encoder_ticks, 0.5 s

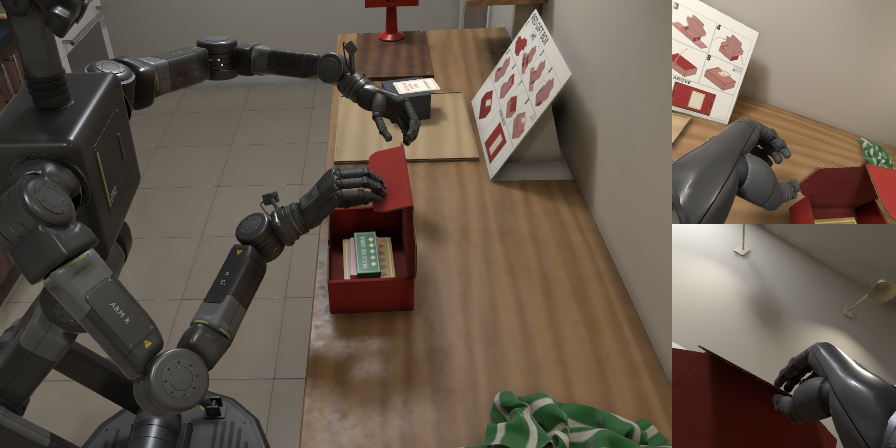R joints 39 26 -60 113 -61 -55 88, 545 -36 1072, 96 17 -23, 24 0 97, 9, tips 15 37 125, 21 60 126, 4 62 126, -14 61 123, -27 58 109. L joints 75 59 -74 86 110 -30 43, 608 217 1045, 11 -88 -47, -98 -16 7, 30, tips 15 -25 124, 21 -69 125, 4 -70 125, -13 -70 121, -27 -72 109. Torso joints 299. Base. Camera 504 -1074 1746, -3 81 -58, 100 -1 -5
2490,2343,1371,3338,1354,1419,3049,9,15,37,125,21,60,126,4,62,126,-14,61,123,-27,58,109,2900,2716,1211,3031,3301,1712,2542,30,15,-25,124,21,-69,125,4,-70,125,-13,-70,121,-27,-72,109,299,0,0,2048

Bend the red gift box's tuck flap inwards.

2520,2339,1404,3500,1633,1270,2818,33,15,24,125,21,71,125,4,71,126,-12,74,121,-27,72,109,2900,2716,1211,3031,3301,1712,2542,30,15,-24,124,22,-69,126,4,-70,125,-13,-70,121,-27,-72,109,299,0,0,2048
